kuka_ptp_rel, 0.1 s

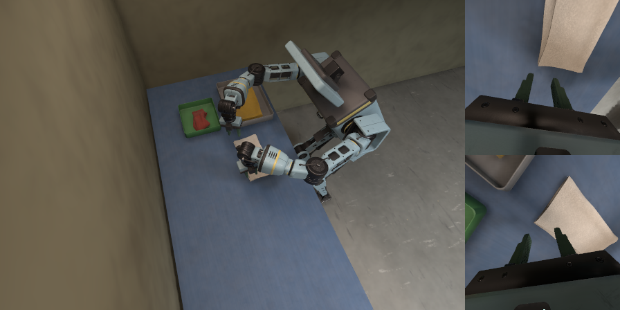R joints 130 15 -89 60 -77 97 -6, 617 -93 894, -13 9 -99, -78 60 15, 47. L joints 129 23 -88 64 97 -102 -50, 621 179 893, -13 1 -99, -99 2 13, 36. Torso joints 301. Base. Camera 909 865 2179, -15 -53 -83, -94 33 -4

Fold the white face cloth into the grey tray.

R: PTP_REL {A1 0.27, A2 0.84, A3 -0.07, A4 1.98, A5 -0.05, A6 -0.62, A7 4.92}
L: PTP_REL {A1 0.28, A2 1.29, A3 0.24, A4 2.04, A5 -0.03, A6 0.00, A7 1.01}
